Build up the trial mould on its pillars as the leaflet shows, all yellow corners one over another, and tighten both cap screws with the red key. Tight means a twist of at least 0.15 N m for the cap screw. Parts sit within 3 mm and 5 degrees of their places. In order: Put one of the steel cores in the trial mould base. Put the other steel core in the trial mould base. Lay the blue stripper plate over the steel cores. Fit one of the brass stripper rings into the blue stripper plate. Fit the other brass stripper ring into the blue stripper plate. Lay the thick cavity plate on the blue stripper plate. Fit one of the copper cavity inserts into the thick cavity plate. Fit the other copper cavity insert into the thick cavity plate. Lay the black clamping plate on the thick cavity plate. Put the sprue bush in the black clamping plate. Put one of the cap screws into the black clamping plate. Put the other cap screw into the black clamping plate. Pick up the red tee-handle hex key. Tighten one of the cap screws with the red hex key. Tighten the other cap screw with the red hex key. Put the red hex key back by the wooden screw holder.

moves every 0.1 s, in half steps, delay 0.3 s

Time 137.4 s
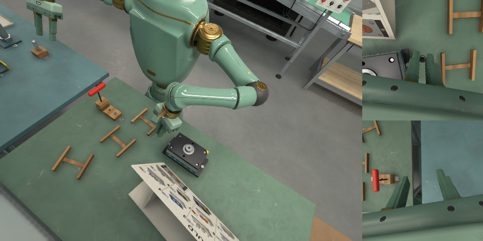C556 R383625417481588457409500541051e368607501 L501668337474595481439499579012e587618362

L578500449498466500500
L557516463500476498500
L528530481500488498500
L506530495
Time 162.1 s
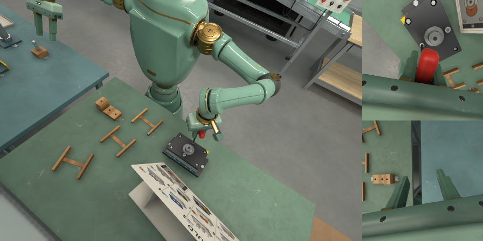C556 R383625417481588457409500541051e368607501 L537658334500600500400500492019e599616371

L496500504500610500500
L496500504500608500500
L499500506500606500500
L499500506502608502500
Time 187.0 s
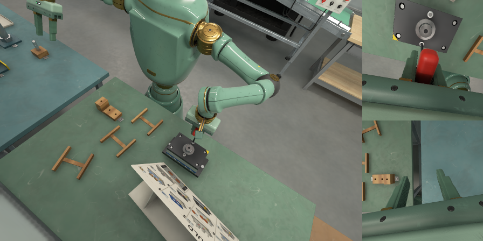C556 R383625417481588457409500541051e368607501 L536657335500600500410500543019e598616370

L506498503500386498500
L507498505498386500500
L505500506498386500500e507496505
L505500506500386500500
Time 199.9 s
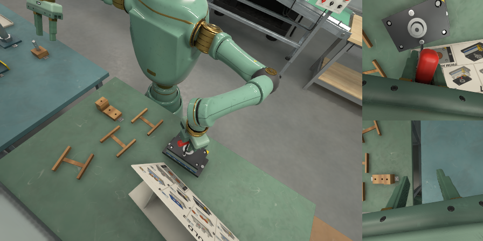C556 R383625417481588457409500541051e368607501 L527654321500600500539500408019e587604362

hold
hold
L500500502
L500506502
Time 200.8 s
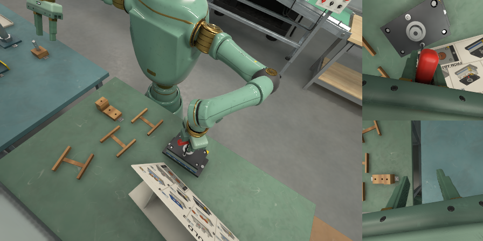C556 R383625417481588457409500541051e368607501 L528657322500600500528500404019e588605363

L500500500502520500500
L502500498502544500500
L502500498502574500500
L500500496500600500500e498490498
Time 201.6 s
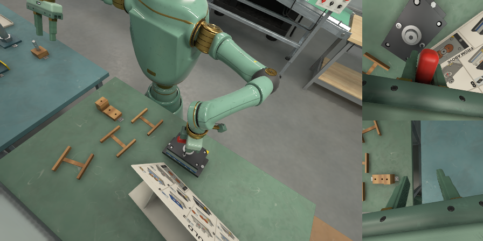C556 R383625417481588457409500541051e368606501 L528658321500600500479500402019e588604363

Re500500498 L496502498500614502500e496488498
L496502498500614502500
L494502501500612500500
L494502503502614500500
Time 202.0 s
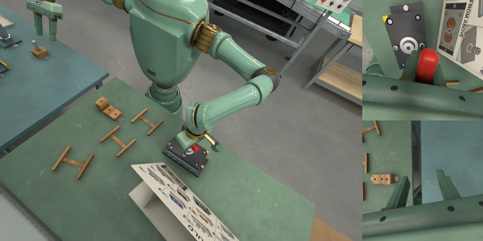C556 R383625417481588457409500541051e368606501 L527658320501600500413500451019e586603362

L494502503500614502500
L494502505500614502500
L497502506500616502500
L497502506502614502500e498488502
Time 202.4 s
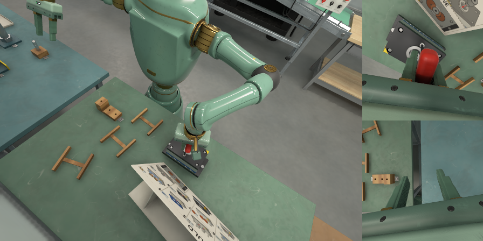C556 R383625417481588457409500541051e368607501 L526658320501600500405501531019e585601362

L499502506502614502500
L499502506502614500500
L501502508500614500500
L501502508500614502500
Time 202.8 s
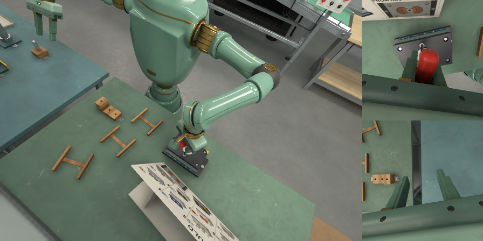C556 R383625417481588457409500541051e368607501 L525658320500600499450500587019e585599362

L503502506502614502500
L503502506502614502500
L505502506500614502500
L505502506500614502500
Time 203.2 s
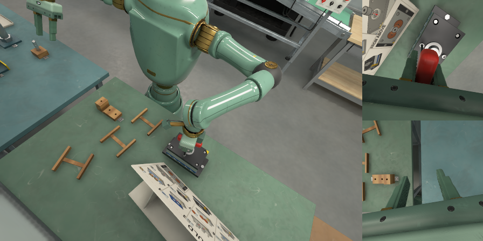C556 R383625417481588457409500541051e368607501 L525658322500600499540501592019e585598362

L506502503502614500500
L506502501502608500500
L504502502502586500500
L504500502500560500500
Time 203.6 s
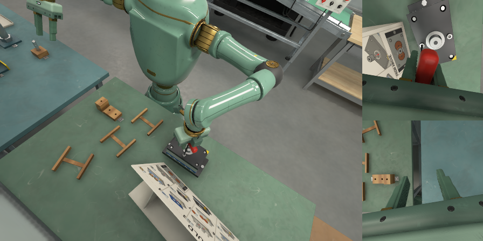C556 R383625417481588457409500541051e368607501 L526658323500600500595500532019e586598363

L502492502500532502500
L500484502502508502500
L498484502500486500500
L498492502500466500500
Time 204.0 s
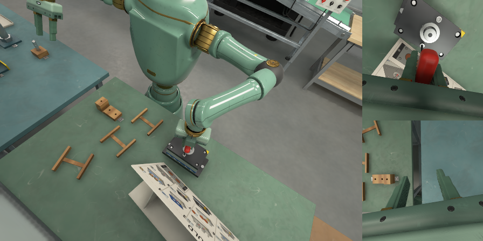C556 R383625417481588457409500541051e368607501 L527658323501600500596500473019e587597363

L496498500500432500500
L496500498500402500500
L494500499500390498500
L494498499500386500500
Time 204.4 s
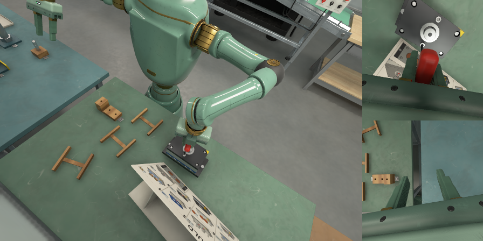C556 R383625417481588457409500541051e368607501 L527656323500600500597500476019e587597364

L496498498498386500500
L498498496498384500500
L497498494500386500500e494498497
L497498494500386500500
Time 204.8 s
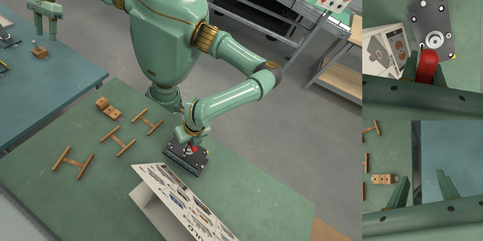C556 R383625417481588457409500541051e368607501 L526656322500600501587500549019e586598363

L499498494500384500500
L502500496500386500500
L504500496500384500500
L504498496498384498500
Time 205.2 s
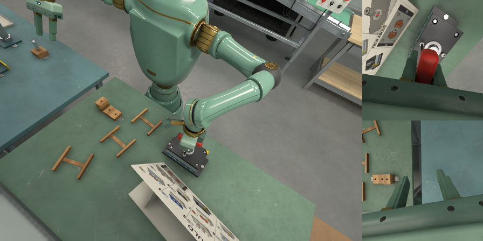C556 R383625417481588457409500541051e368606501 L525656321500600500521500598019e585599362

L504498496500386498500
L506498497500386500500
L506500499500386500500
L506500499500386498500e500502504
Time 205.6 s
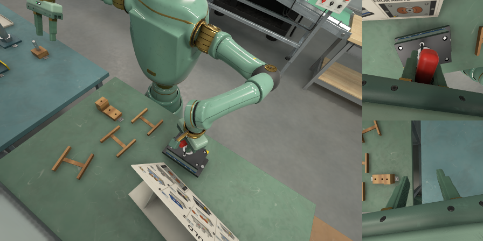C556 R383625417481588457409500541051e368607501 L526656320500600500441500581019e585601362

L506498501500386498500
L506498501500384498500
L506500503500386500500
L506498503500384500500
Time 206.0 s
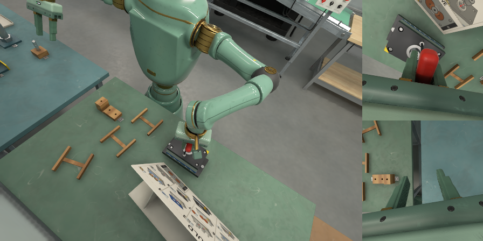C556 R383625417481588457409500541051e368607501 L527656320500600500401500512019e586602362

L505498506500386500500
L503500508500386498500
L503500508500386498500e504502502
L501498508500392500500
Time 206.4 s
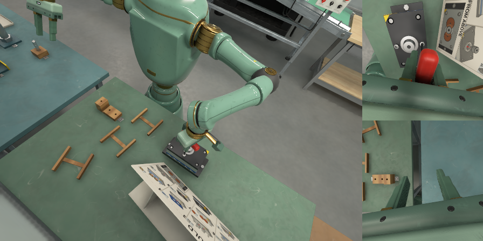C556 R383625417481588457409500541051e368607501 L528656320500600500419500442019e587604362

L501498506500416500500
L500498504500446500500
L500498502500474500500
hold
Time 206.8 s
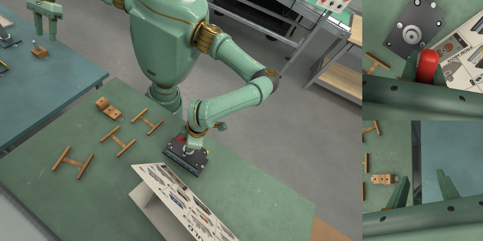C556 R383625417481588457409500541051e368607501 L528656321501600500488500401019e588605363

L500500500500498500500
hold
hold
hold
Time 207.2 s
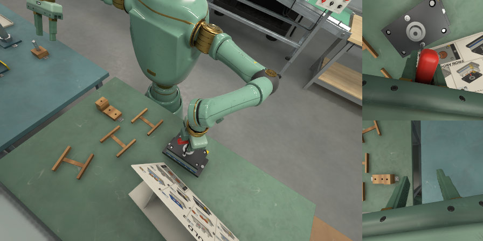C556 R383625417481588457409500541051e368607501 L528656322500600500523500403019e588606363

L502502500
L502506500
L502510500
L500510500
hold
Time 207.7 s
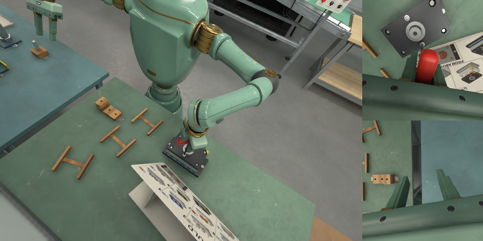C556 R383625417481588457409500541051e368607501 L528656322500600500523500403019e588606363

hold
hold
L500502500500520500500
L500502498500542500500
L500502496500574502500
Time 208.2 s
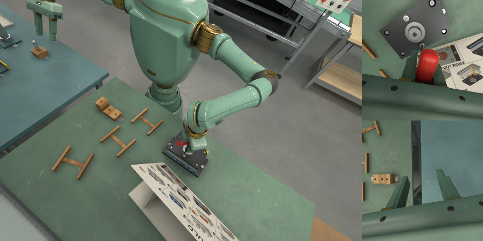C556 R383625417481588457409500541051e368607501 L528658321500600500523500403019e588607362

L500502496500598502500
L498502496500610502500
L496502496500612500500e496486496
L494502497500616500500
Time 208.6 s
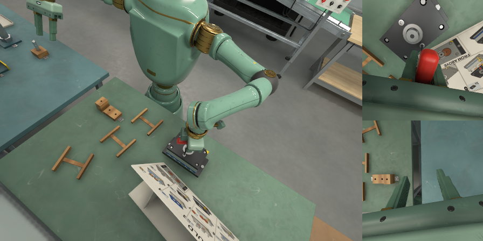C556 R383625417481588457409500541051e368607501 L528658321501600500494500400019e587606362

L494502499500614502500
L494502501500614502500
L494502501500612502500
L494502503502612502500
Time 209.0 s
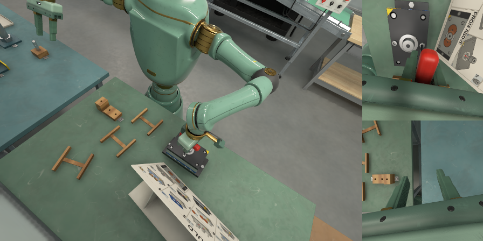C556 R383625417481588457409500541051e368607501 L528658320501600500424500435019e586604362

L494502503502614502500
L494502505502616502500
L495502507500614500500e496488502
L497502506500612500500
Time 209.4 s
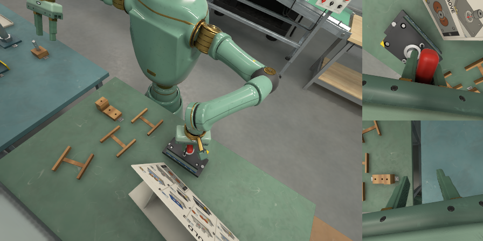C556 R383625417481588457409500541051e368607501 L527658320500600499401500511019e586603362

L497502508502614502500
L499502508502612502500
L501502508502612500500
L501502508502614500500
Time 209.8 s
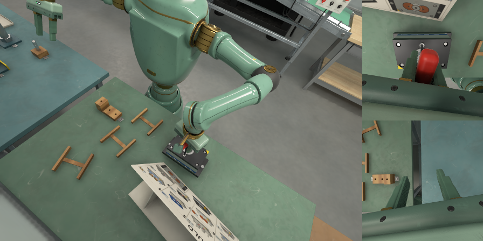C556 R383625417481588457409500541051e368606501 L525658320500600499441501581019e585601362

L503502508502614500500
L505502508502612502500
L505502506502610502500e505490506
L505502506502612500500
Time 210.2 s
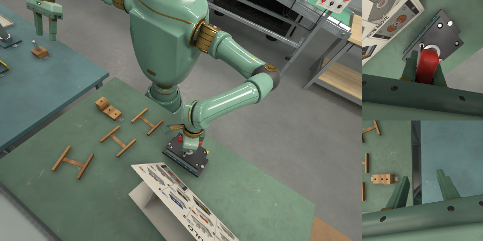C556 R383625417481588457409500541051e368607501 L525658321500600499509501600019e586600362

L504502504502614498500
L506502503502614500500
L506502501502608500500
L506502501500586500500
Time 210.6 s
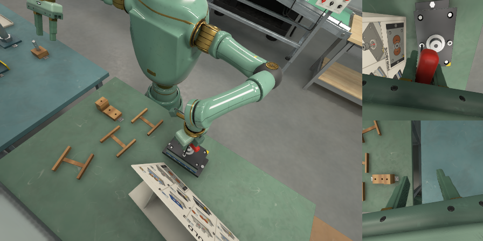C556 R383625417481588457409500541051e368607501 L526658322499600500585501553019e587599363

L504500502500558500500
L502492500502530500500
L502484500502508500500
L500484502500486500500
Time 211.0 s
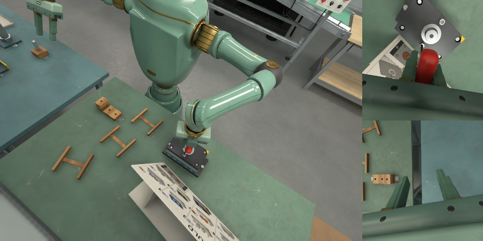C556 R383625417481588457409500541051e368607501 L527658323500600500598500481019e587598363

L498494502498466500500
L496498502500432500500
L496500500500402500500e496496498
L494498501500388500500
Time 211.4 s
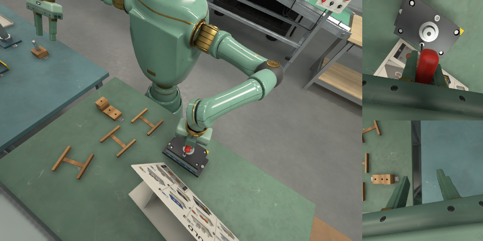C556 R383625417481588457409500541051e368607501 L527656323500600500596500472019e587598364

L494498499500386500500
L496500498500388500500
L496498496500386500500
L498498496500384500500
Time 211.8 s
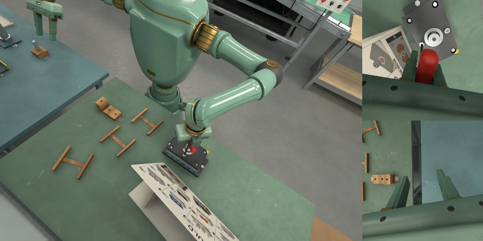C556 R383625417481588457409500541051e368607501 L526656323500600500594500534019e586597363

L499498494498386498500
L499500494498386498500
L500500496500386500500
L502498496500386500500
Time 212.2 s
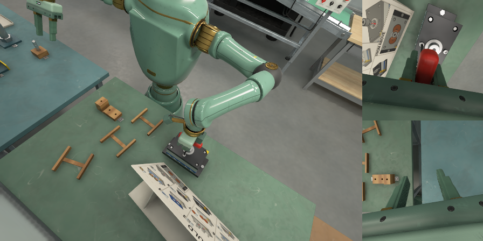C556 R383625417481588457409500541051e368607501 L525656322499600501538500593019e586599362

L504498496500386500500
L504498496498386500500e500498502
L504500498498386498500
L506498497500386498500
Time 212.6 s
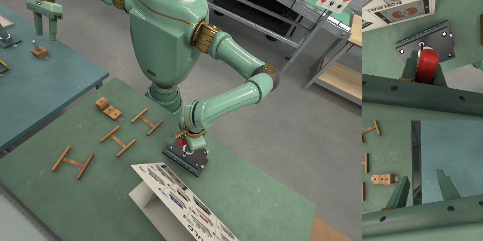C556 R383625417481588457409500541051e368607501 L525656321500600500457500590019e585601362

L506498499500388500500
L506498499500386500500
L506500501500384500500
L506500503500384500500
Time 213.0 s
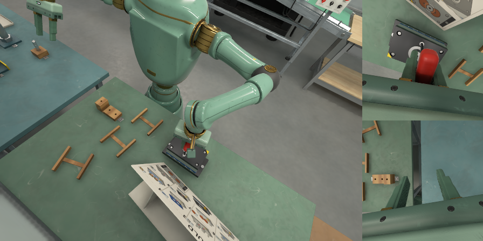C556 R383625417481588457409500541051e368607501 L526656320500600499404500528019e586602362

L506498503500386500500
L507498505500386498500
L505500506500386498500
L503500506500386500500e504502502
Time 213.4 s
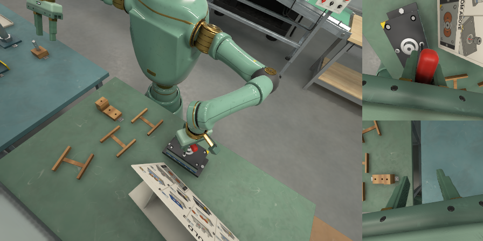C556 R383625417481588457409500541051e368607501 L527656320500600500415500447019e587604362

L501498506500392500500
L501498506500416500500
L500498504500448500500
L500498502500474500500
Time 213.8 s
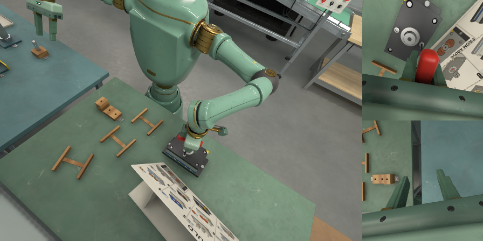C556 R383625417481588457409500541051e368607501 L528656321500600500481500402019e587606362

L500498502500490500500
hold
hold
L500500500
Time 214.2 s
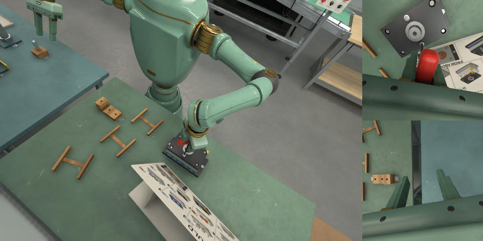C556 R383625417481588457409500541051e368607501 L528656321500600500525500403019e588606362

L500504500
L500508502
L500510502
L500508500
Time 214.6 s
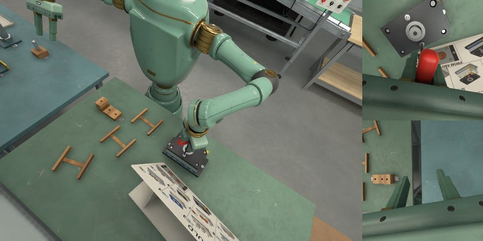C556 R383625417481588457409500541051e368607501 L528656321500600500526500404019e588606362

L500506500
hold
hold
L500502500500520500500
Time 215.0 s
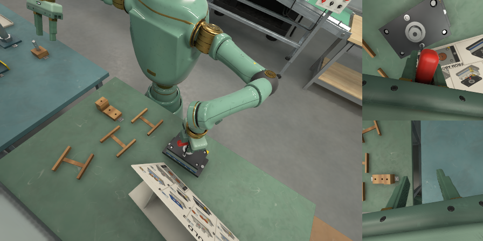C556 R383625417481588457409500541051e368607501 L528658321501600500526500404019e588607362

L500502498500542502500
L500502498500574502500
L500502496500600502500
L498502496500612500500
L496502496500614500500
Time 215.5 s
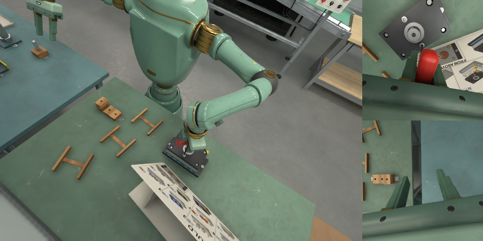C556 R383625417481588457409500541051e368607501 L528658321501600500512500401019e588607362

L496502496500614500500e494488497
L496502496500616502500
L494502499500614502500
L494502501500614502500
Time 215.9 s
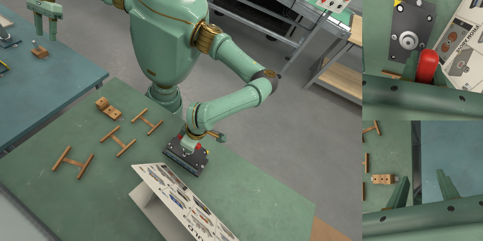C556 R383625417481588457409500541051e368607501 L528658320501600500441500419019e587606362

L494502501500614500500
L494502503502614500500
L494502503502614502500e498490498
L494502505502614502500
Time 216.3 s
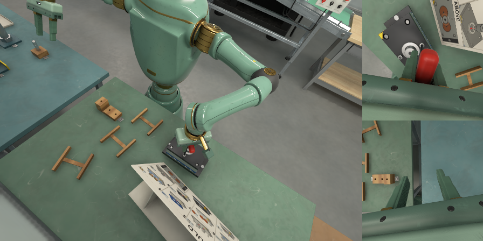C556 R383625417481588457409500541051e368606501 L527658320500600499401500489019e586604362

L497502506500614502500
L497502506500614502500
L499502506502614502500
L499502508502614500500
